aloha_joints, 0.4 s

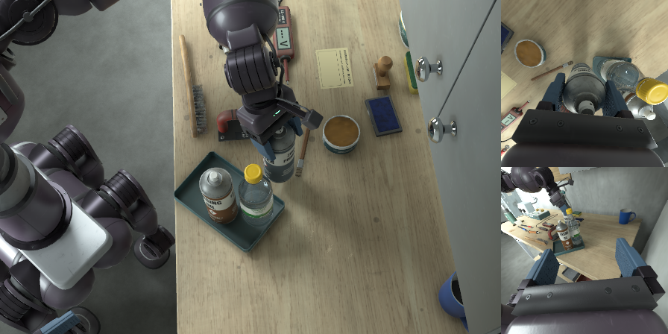R joints 34 2 11 113 -101 88 -42, 567 -79 263, 19 98 -7, 98 -19 5, 94. L joints 42 90 -36 119 79 -71 -141, 542 395 194, 36 -3 -93, -8 -100 0, 60. Torso joints 259. Camera 858 25 1175, -30 27 -91, 75 66 -5
[0.740, 1.568, -0.625, 2.079, 1.380, -1.235, -2.464, 0.63, 0.602, 0.033, 0.193, 1.965, -1.768, 1.533, -0.731, 1.00, 0.259]

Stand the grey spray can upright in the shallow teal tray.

[0.628, 1.699, -0.590, 2.351, 1.407, -1.103, -2.533, 0.52, 0.601, 0.032, 0.193, 1.965, -1.770, 1.532, -0.731, 1.00, 0.259]
